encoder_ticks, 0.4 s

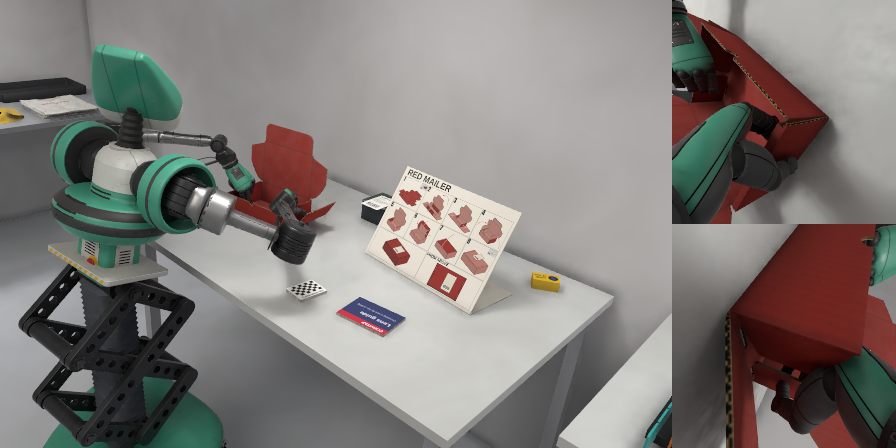R joints 68 52 -73 108 20 -29 -23, 639 -116 42, 89 -15 -44, 15 99 -5, 0, tips 17 35 107, 20 50 107, 6 45 62, -11 43 56, -22 42 51. L joints 94 44 -88 96 86 -59 -57, 585 116 31, 43 23 -87, 11 95 30, 5, tips 17 -37 123, 23 -59 124, 8 -56 124, -10 -43 56, -22 -42 51. Torso joints 176. Base. Camera -775 -1327 858, 73 55 -42, 62 -78 6
2823,2643,1216,3276,2271,1722,1787,0,17,35,107,20,50,107,6,45,62,-11,43,56,-22,42,51,3120,2554,1051,3138,3022,1380,1403,5,17,-37,123,23,-59,124,8,-56,124,-10,-43,56,-22,-42,51,176,0,0,2048

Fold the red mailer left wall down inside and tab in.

2818,2641,1219,3275,2262,1724,1791,0,18,42,103,21,46,104,6,45,63,-11,43,56,-21,41,51,3092,2587,1097,3135,3101,1415,1349,11,17,-34,123,23,-63,124,9,-60,124,-10,-43,55,-21,-42,51,176,0,0,2048
